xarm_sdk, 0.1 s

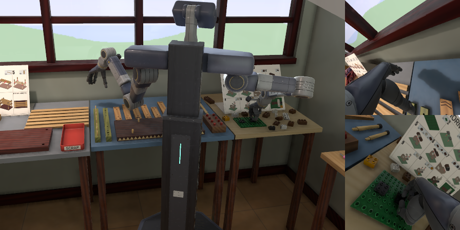R 443 -352 15, 0 0 -100, 94 35 0, 1, tips 18 35 106, 18 59 108, 6 44 74, -10 40 66, -22 39 60. L 433 580 167, 0 0 -100, -50 -87 0, 96, tips 15 12 123, 21 -106 124, 4 -106 125, -13 -107 122, -28 -104 102. Base. Camera -1414 -141 804, 91 13 -39, 16 -99 3
right.set_servo_cartesian([443.0, -351.9, 15.1, -179.9, 0.1, 110.2])
right.set_gripper_position(8)
right.move_thumb(17.5, 35.2, 106.4)
right.move_index(18.5, 58.8, 107.6)
right.move_middle(6.4, 43.5, 74.1)
right.move_ring(-10.0, 40.0, 66.1)
right.move_little(-21.7, 39.0, 59.9)
left.set_servo_cartesian([433.5, 579.7, 167.0, 179.8, -0.1, -30.0])
left.set_gripper_position(850)
left.move_thumb(15.0, 12.0, 123.1)
left.move_index(21.1, -105.7, 124.2)
left.move_middle(4.0, -106.2, 125.3)
left.move_ring(-12.6, -106.9, 121.5)
left.move_little(-28.2, -104.4, 102.2)
base.move(0.0, 0.0, 0.0)

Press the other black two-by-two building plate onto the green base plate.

right.set_servo_cartesian([441.5, -351.8, 9.6, -179.8, 0.1, 110.2])
right.set_gripper_position(9)
right.move_thumb(17.6, 35.0, 106.5)
right.move_index(17.8, 58.4, 107.7)
right.move_middle(6.6, 43.5, 74.1)
right.move_ring(-10.0, 40.1, 66.7)
right.move_little(-21.5, 39.0, 60.0)
left.set_servo_cartesian([433.4, 579.8, 166.9, 179.8, -0.1, -30.0])
